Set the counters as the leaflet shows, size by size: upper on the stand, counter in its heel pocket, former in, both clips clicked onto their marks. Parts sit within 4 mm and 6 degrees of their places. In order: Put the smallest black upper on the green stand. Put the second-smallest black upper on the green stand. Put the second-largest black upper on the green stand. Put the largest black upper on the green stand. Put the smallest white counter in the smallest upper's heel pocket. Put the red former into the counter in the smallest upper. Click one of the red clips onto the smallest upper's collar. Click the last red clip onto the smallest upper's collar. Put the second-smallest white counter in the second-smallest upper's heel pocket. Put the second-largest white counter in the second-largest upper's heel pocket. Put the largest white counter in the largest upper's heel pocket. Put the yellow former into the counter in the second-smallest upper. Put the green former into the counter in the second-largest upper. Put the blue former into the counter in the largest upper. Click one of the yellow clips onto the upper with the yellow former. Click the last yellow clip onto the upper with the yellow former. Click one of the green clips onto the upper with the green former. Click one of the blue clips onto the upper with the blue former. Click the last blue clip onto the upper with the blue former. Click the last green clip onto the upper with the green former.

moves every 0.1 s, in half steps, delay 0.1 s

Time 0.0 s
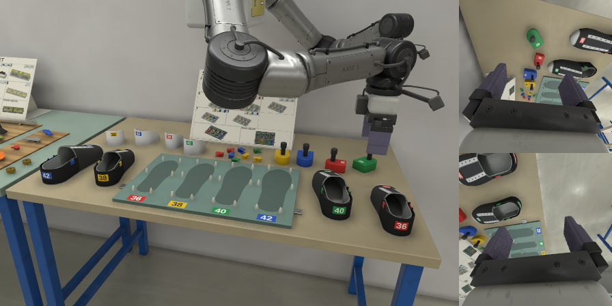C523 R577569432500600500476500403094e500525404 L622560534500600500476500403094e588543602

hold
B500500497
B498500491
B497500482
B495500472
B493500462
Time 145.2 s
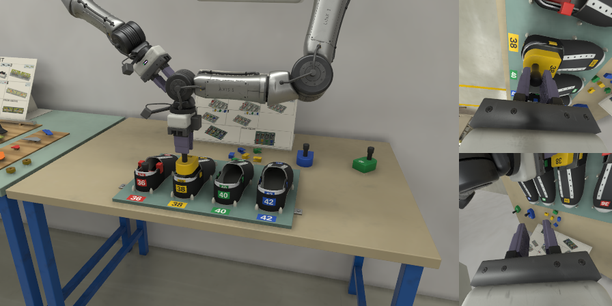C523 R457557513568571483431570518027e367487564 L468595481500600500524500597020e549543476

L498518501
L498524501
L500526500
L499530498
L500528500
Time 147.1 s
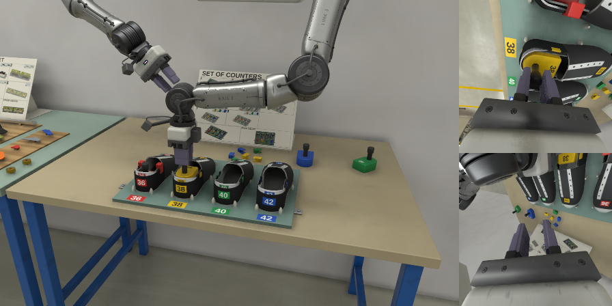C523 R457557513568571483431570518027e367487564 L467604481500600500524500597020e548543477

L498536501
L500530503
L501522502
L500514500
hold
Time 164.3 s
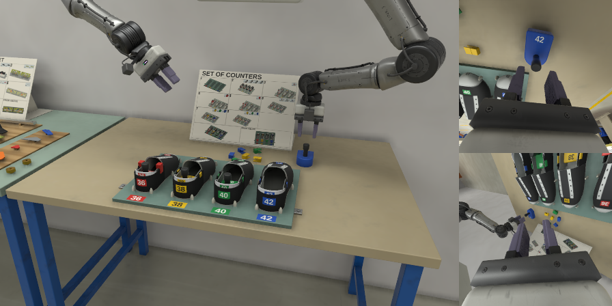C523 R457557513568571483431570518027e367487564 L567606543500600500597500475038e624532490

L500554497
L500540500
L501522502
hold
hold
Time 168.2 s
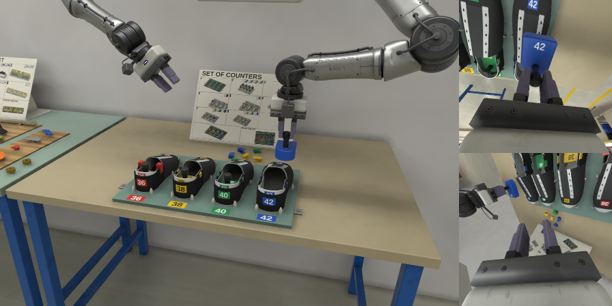C523 R457557513568571483431570518027e367487564 L538585486500600501597500475021e612519458

L454514413
L460536426
L475550453
L490550479498500501500
L500534497
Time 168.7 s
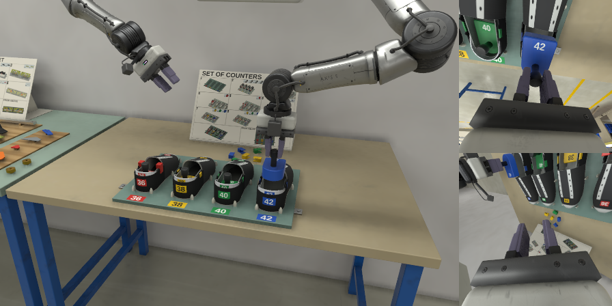C523 R457557513568571483431570518027e367487564 L529593468500600500597500476021e604517450

hold
hold
hold
hold
hold
L499506498500496500500
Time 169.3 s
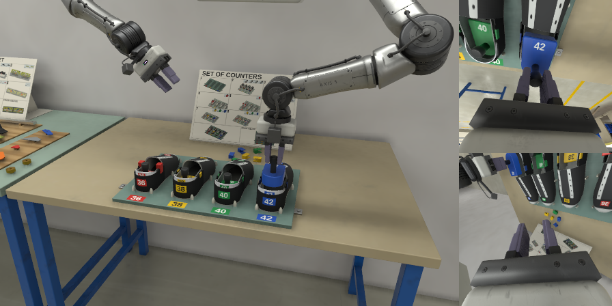C523 R457557513568571483431570518027e367487564 L529596468500600500597500476021e603519451

L497514497500492500500
L499522498
L500524500
L500528500
L499528498
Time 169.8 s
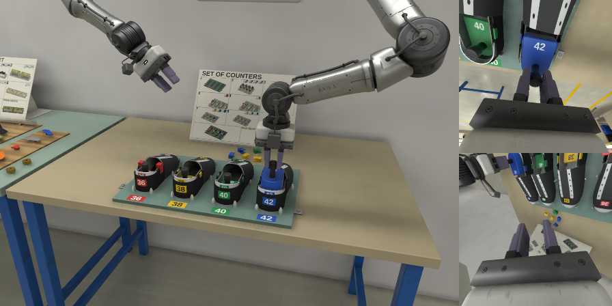C523 R457557513568571483431570518027e367487564 L529601467500600500598500479021e602521453

L500520500500498500500
hold
hold
hold
L499514498
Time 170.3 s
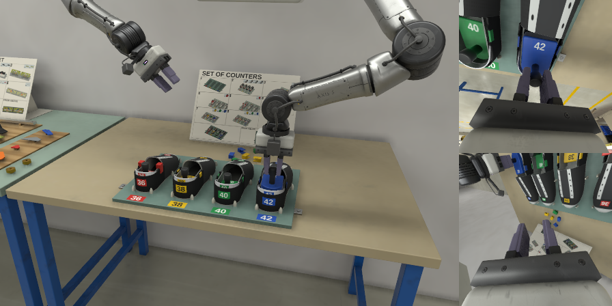C523 R457557513568571483431570518027e367487564 L529604467500600500598500480021e601522453

L499530498
L500536500
L500530500
L499522498
L499514498
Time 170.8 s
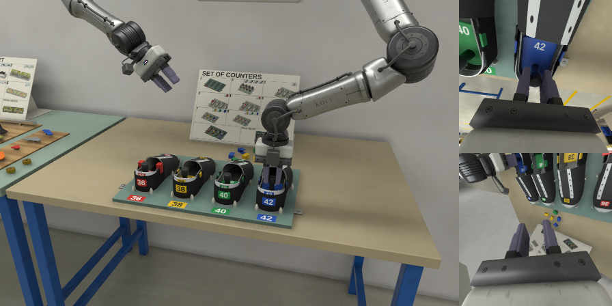C523 R457557513568571483431570518027e367487564 L529611467500600500598500480021e599524455

L500506500
L500502500
hold
hold
L500502500500500500511
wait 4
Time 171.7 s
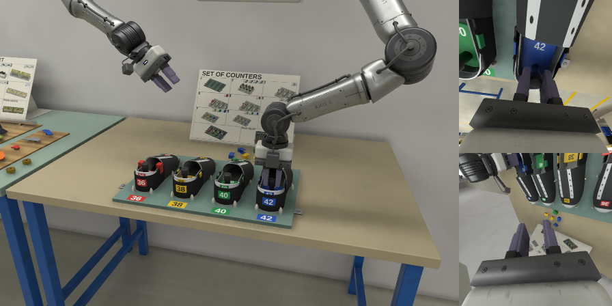C523 R457557513568571483431570518027e367487564 L529612467500600500598500479021e598525455

hold
hold
hold
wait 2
L500478500
L498458504
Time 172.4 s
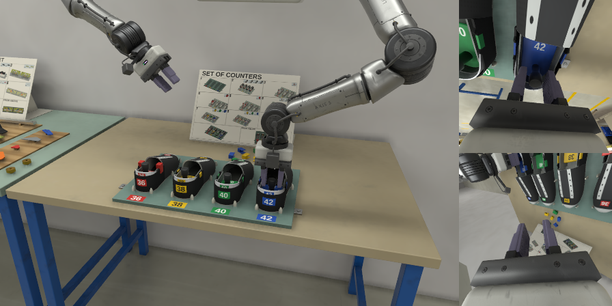C523 R457557513568571483431570518027e367487564 L529611467500600500598500479032e599525455

L495448522500502500500
L491454548500504500500
L487466577500508500500
L481480598500512500500
L480492609500516500500
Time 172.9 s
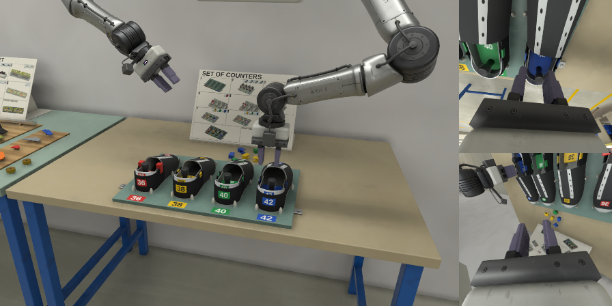C523 R457557513568571483431570518027e367487564 L526601479500600500597500475032e600524455

L480498609500518500500
L481504606500520500500
L479506608502524499500
L480510609502526499500
L481512606500526500500
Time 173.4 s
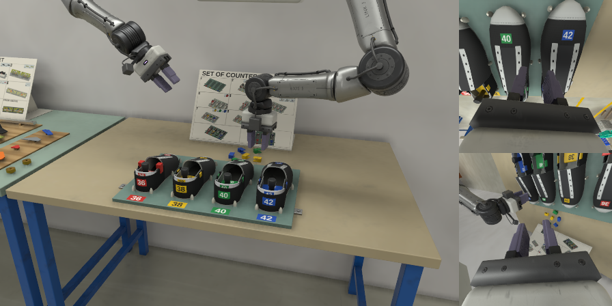C523 R457557513568571483431570518027e367487564 L521601507500600500591500458032e589535464

L481516606500524500500
L481518606500522500500
L481522606500520500500
L482526605500518500500
L483536599500512500500
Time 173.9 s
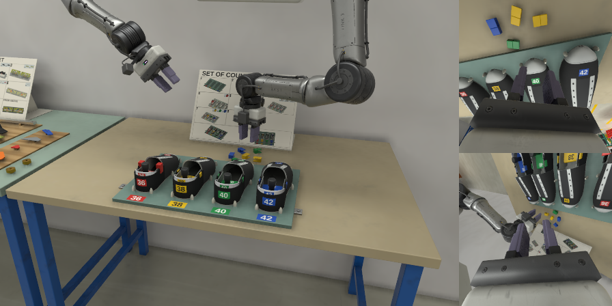C523 R457557513568571483431570518027e367487564 L515607538500600499579499439032e572547482

L484546585501508502500
L492550555503506500500
L497548524
L500530503
L500512500500500500500
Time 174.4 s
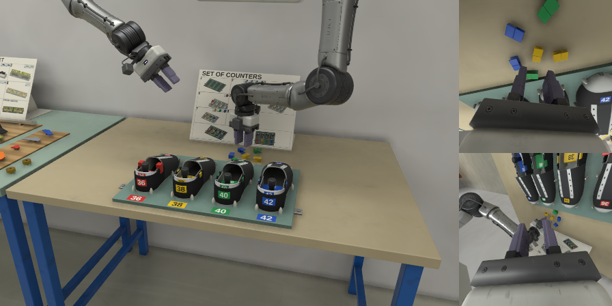C523 R457557513568571483431570518027e367487564 L512618550500600500576500435032e566551492

hold
hold
hold
L503498503500474500500
L507500508500446500500
L511500509500432500500
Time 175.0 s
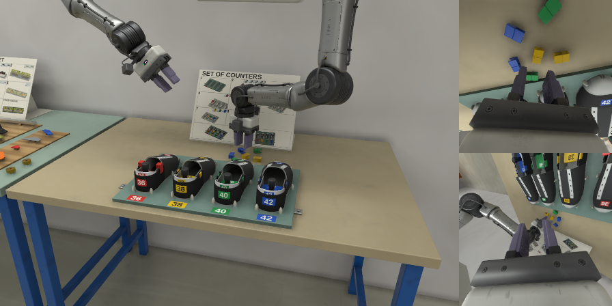C523 R457557513568571483431570518027e367487564 L512618550500600500580500440032e567551494

L508500506500428500500
L504500505500428500500
L504500505500428500500e534504542
L504500505498426501500
L503500503498426501500
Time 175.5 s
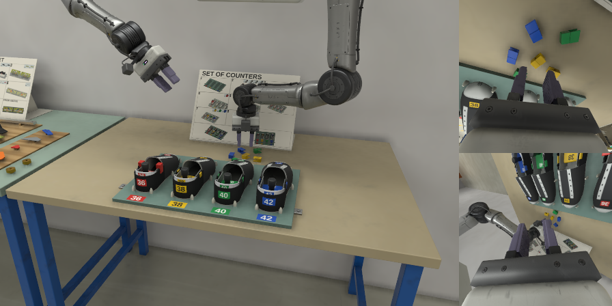C523 R457557513568571483431570518027e367487564 L514618552500600501600500507032e580553508

L504500505500428500500
L503500503500428500500
L504500502500428500500
L503500503500426500500
L503500503500426500500e519492547
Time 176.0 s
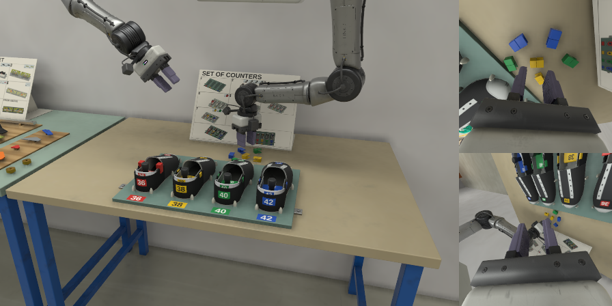C523 R457557513568571483431570518027e367487564 L515619553500600500578500563032e586552518

L503500503500428500500
L503500503500428500500
L504500505500428500500
L504500505500426500500
L503500503499426498500e511488549
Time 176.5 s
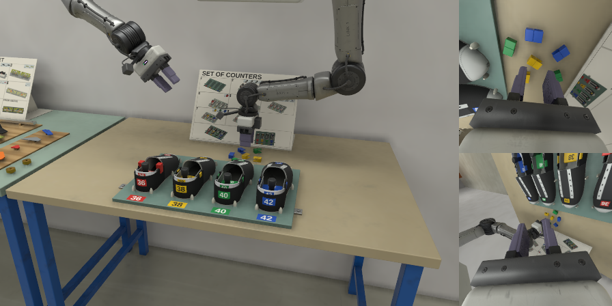C523 R457557513568571483431570518027e367487564 L516619554500600501515499599032e592549535

L503500503499428498500
L503500503498428501500
L505500506498428501500
L507500508500428500500
L507500508500434500500
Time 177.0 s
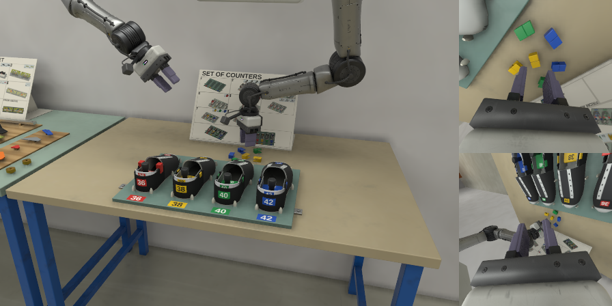C523 R457557513568571483431570518027e367487564 L517619555500600500451500587032e594544548

L505500506500444500500e503484534
L504500505500468500500
L501500502500488500500
hold
hold
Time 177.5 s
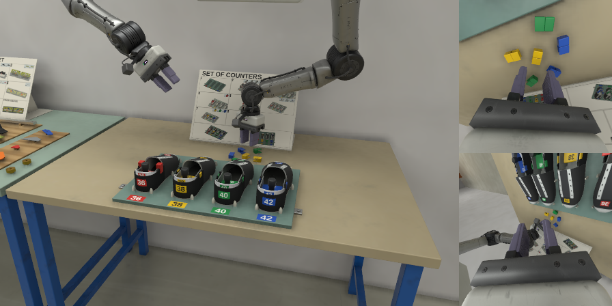C523 R457557513568571483431570518027e367487564 L518619556500600500425500566032e594542553

hold
hold
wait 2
L500520500
L501538502500498500500
L501548502
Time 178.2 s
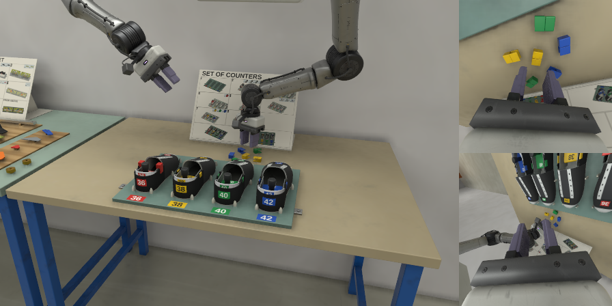C523 R457557513568571483431570518027e367487564 L518621557500600500425500566032e593542553

L501546502
L500538500
L499526498
L500514500
hold
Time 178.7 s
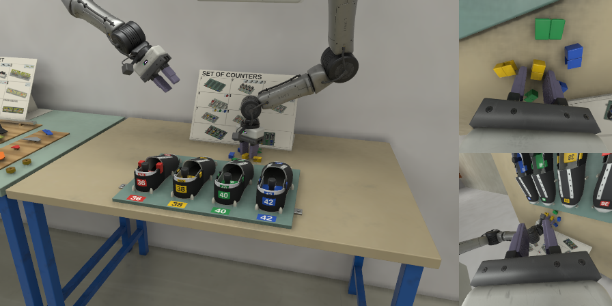C523 R457557513568571483431570518027e367487564 L518631557500600500425500566032e589544551

hold
L500500500500500500468
L500500500
hold
hold
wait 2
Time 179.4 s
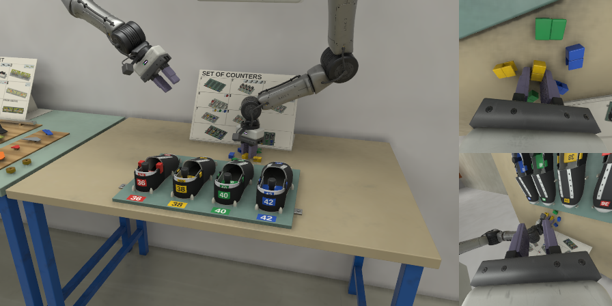C523 R457557513568571483431570518027e367487564 L518631557500600500425500566018e589544551

hold
hold
L500498500
L500490500
L500480500
L500470500
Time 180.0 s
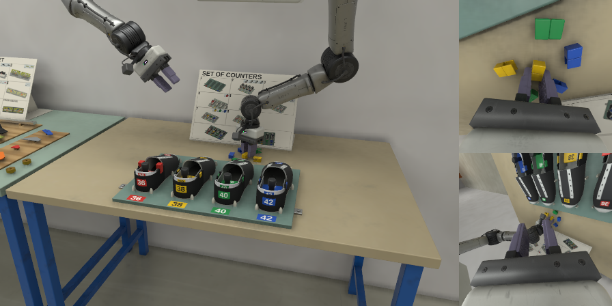C523 R457557513568571483431570518027e367487564 L518629557500600500425500566017e590544552

L500462500
L500462500
L500468500e513496502
L500482500e506500498
hold
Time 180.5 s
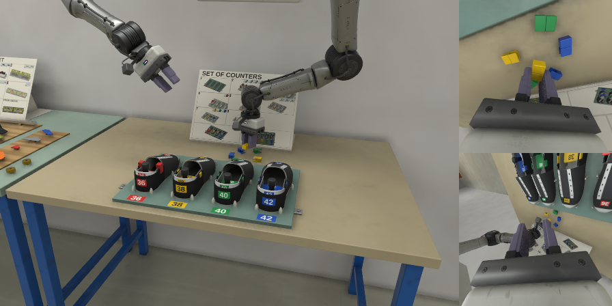C523 R457557513568571483431570518027e367487564 L518621557500600500425500566017e593542553

L500500500
hold
R504504499 L497498497
R520520496 L486486475497508503500
R539542490 L473474447491516508500
R557560483499500498500 L463462424485528516500
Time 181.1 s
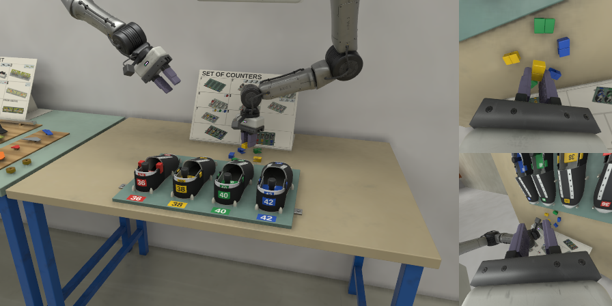C523 R459560512568571483431570518027e370495565 L516619553498600499427500569017e593543550

R567570482 L457458413480542523500
R568570484 L454458416481552530500
R565566484 L456460424480558535500e528516404
R555556484 L458462433484558540500e532510393
R542544488 L459464437488558542500e531504386
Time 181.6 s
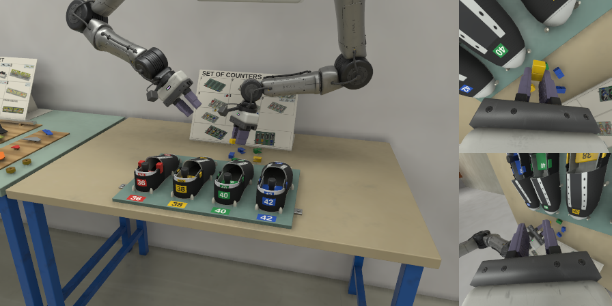C523 R476577508569571483432571517027e385520564 L505608533471595488462500593017e599548529

R522524495 L456462437493560543500e525498373
L455458433495560544500e515492358
L453454427501552538500e499484348
L455454423505544533500
L460460432504532523500
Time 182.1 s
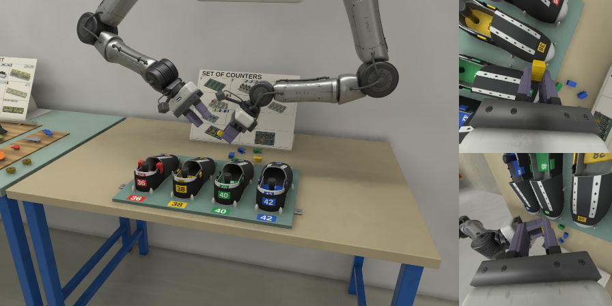C523 R481582507569571483431571517027e388523564 L494597515437577507512500599017e601545493

L470470447503520513500
L484482472
R500500500 L494494490503502503500
hold
L500502500500500500500
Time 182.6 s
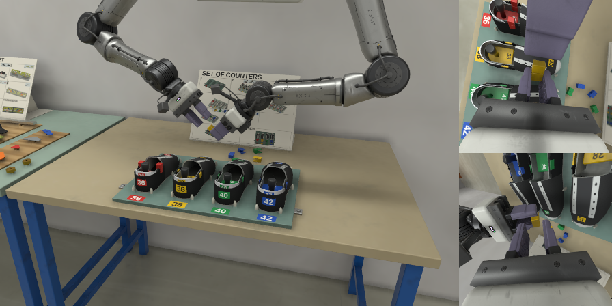C523 R480582507569571483431571517027e388523563 L489592506432571517524500597017e599542481

hold
hold
hold
R510514499499500498500
R520526496497500497500
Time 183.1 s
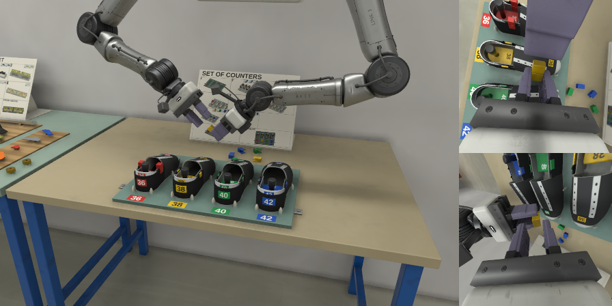C523 R481583507569570483432571517027e389524563 L489592505432571517524500597017e598542481

R526528493
R523522493
R513514497
hold
hold
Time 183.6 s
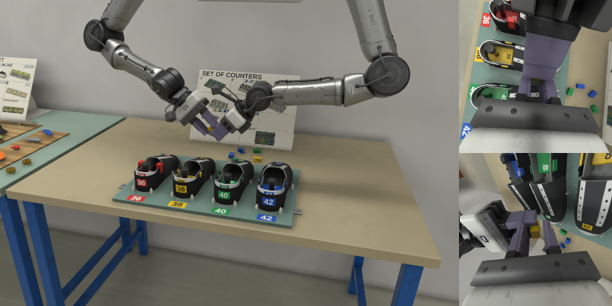C523 R486588506570570482432572516027e394528563 L489592505432571517524500597017e598542481

R500498500500500500473
hold
R500500500
hold
hold
hold
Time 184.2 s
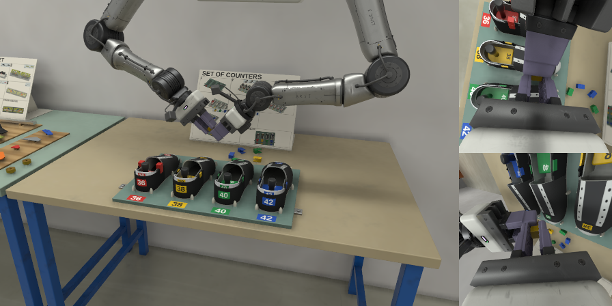C523 R486588506570570482432572516015e394528563 L489592505432571517524500597017e598542481

hold
hold
L500500500500500500513
hold
hold
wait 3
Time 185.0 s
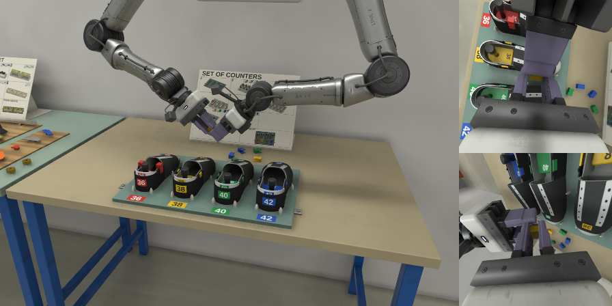C523 R485588506570570482432572516014e394528563 L489592505432571517524500597030e598542481

hold
hold
R484488503501500502500 L513486497
R470482505501500504500 L526472493
R459506498505500515500 L533464490
R457538487507500526500 L536466490503496497497
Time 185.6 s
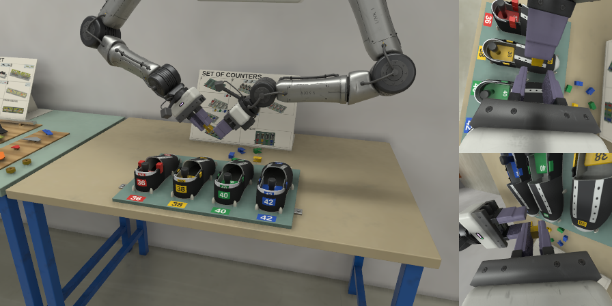C523 R481586506568571483431570517014e391526563 L492588505432571517524500597030e601540480

R455558475512500545500 L545464488512480487500
R453562470515500561500 L551462485523462478500
R452554462518500569500 L551466485530452474500
R448542455518500569500e543546437 L545476488534450476500
R451530452514500556500 L536482490539448477500
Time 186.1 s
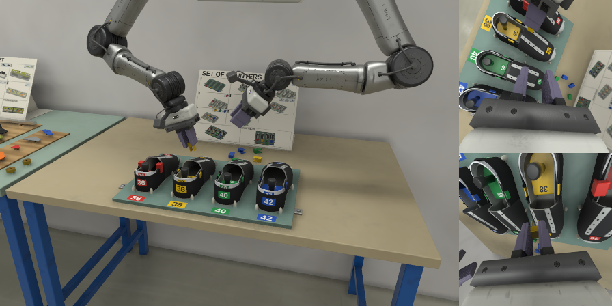C523 R468600498522597494405523523014e399535554 L505579501440579513491478597027e614536486

R458524454510500542500 L530484492541448480500
R475532474507500526500 L526484493542448485500
R490542488505500515500 L529486494543448489500
R499530498 L529484494543448495500
R500510500 L530482492543448498500
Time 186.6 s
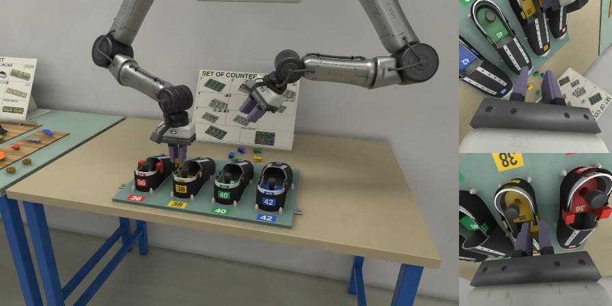C523 R462608491500600500403500524014e405539546 L513575499444581516449450571027e619535493

L535480491544448502500e549468524
L541478489542450506500
L544474486535458507500
L541476486524470506500
L525486492512484505500
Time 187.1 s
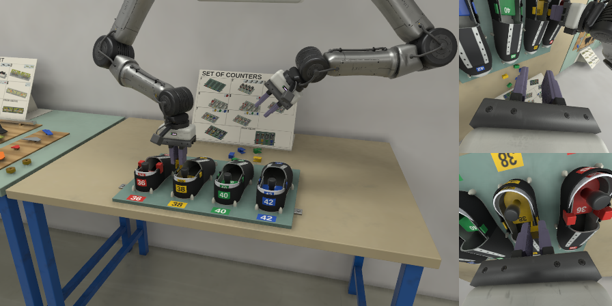C523 R462609491500600500403500524014e405539546 L523569497434573518431431523027e632527500

hold
hold
hold
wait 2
R500506500498502501500
R499512498496502501500
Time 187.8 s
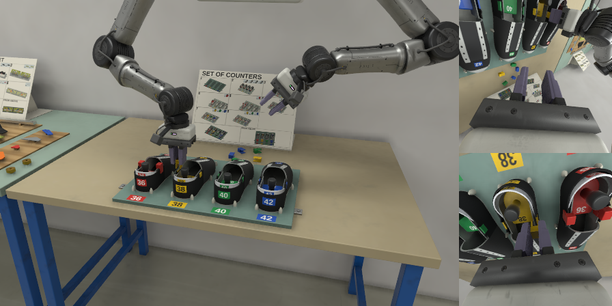C523 R462609491500600500403500524014e405539546 L525568496431571517431429517027e636523500

R500518500
R500520500498500501500
R500522500
R500524500
R500526500
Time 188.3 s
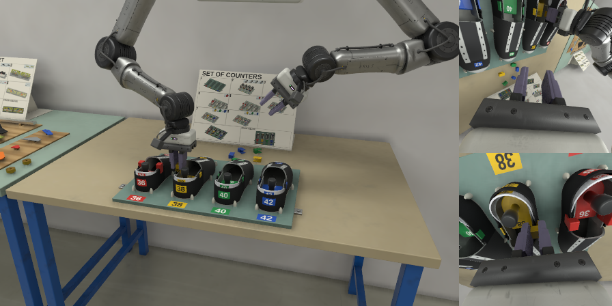C523 R462614491499600498403500524014e407541546 L525568496431571517431429517027e636523500

R500524500
R500524500 L502500499
R500524500
hold
hold
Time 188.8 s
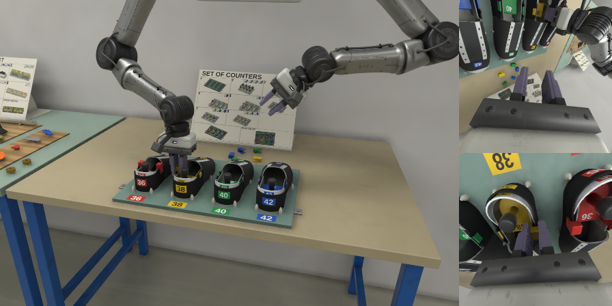C523 R462615491499600498403500524014e408541546 L524568496431571517431429517027e636523500

R500514500
R500506500
R500500500
R500496500
R500494500
R501494502
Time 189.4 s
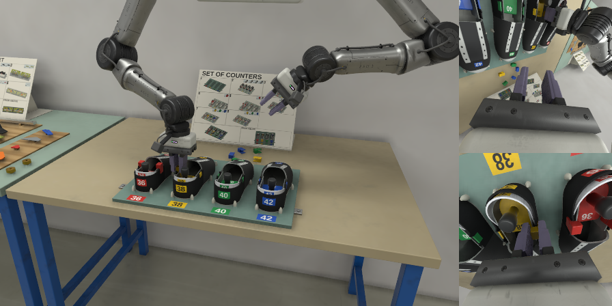C523 R462615491499600498403499524014e408541546 L525568496431571517431429517027e636523500

hold
R501498502
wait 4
R500504500
R500510500
R500508500
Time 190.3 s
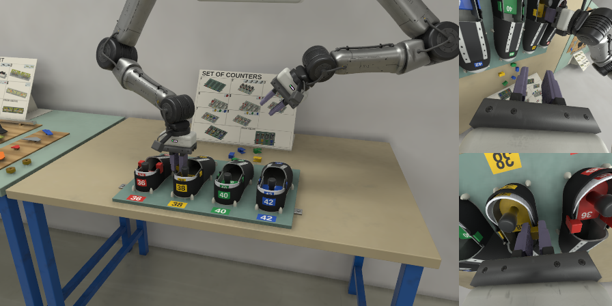C523 R462615491499600498403500524014e408541547 L525568496431571517431429517027e636523500

hold
hold
R498506501500500500510
R500506500500500500509
hold
hold
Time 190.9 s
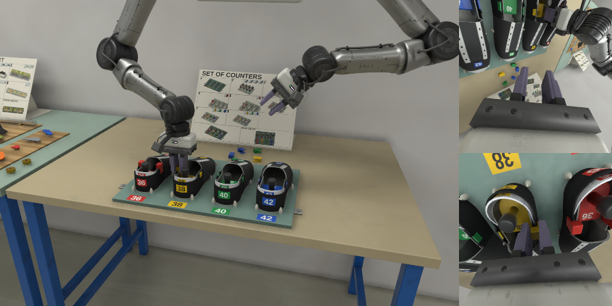C523 R462616491499600498403500524024e408541547 L525568496431571517431429517027e636523500

hold
hold
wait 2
R498478501
R504458505500498500507e482490500
R518448518500492500500
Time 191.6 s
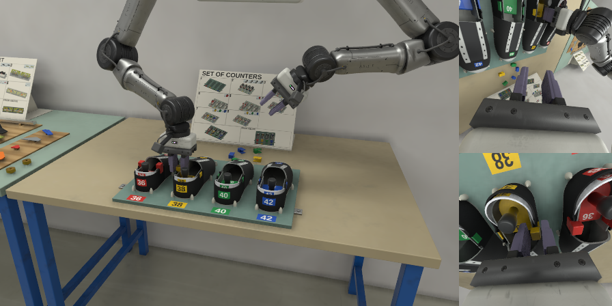C523 R462614491499600498403500524023e408541547 L525568496431571517431429517027e636523500

R540452537500484500500
R561466556500472500500
R574480568500462500500
R580488571503450500500
R580494571503440500500
